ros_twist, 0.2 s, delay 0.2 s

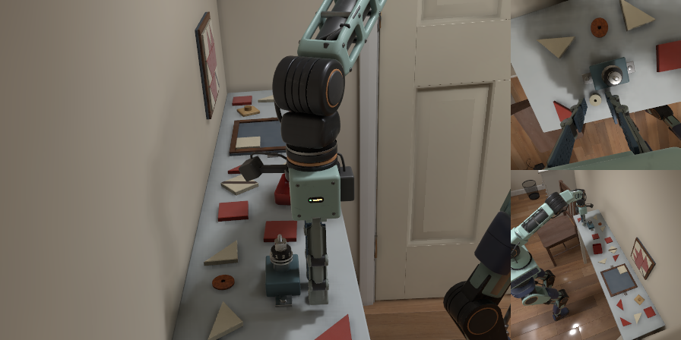R 617 142 36, 0 1 -100, -30 -95 -1, 44. Base. Camera 839 725 518, -22 -87 -44, -95 29 -8

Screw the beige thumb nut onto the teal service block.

twist: {linear: {x: 0.002, y: -0.001, z: -0.003}, angular: {x: 0.00, y: 0.00, z: 0.00}}
gripper: {position: 0.044}
cmd_vel: {linear: {x: 0.000, y: 0.000}, angular: {z: 0.00}}
